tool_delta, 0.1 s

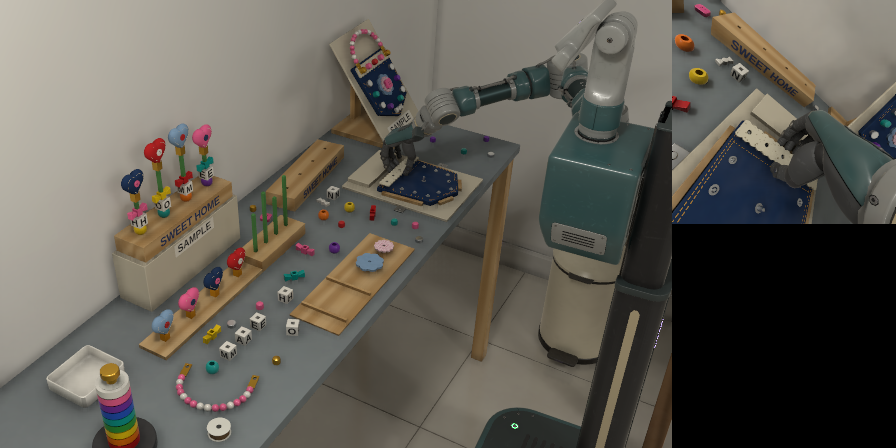R 159 1117 1852, 2 100 1, -88 1 47, 26, tips 15 25 124, 21 66 125, 4 65 125, -13 63 122, -28 62 109. Base. Camera 1155, 0 57 82, 100 0 0

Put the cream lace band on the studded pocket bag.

R500500500500500500497t500501500i500499500m500499500r500499500l500500500
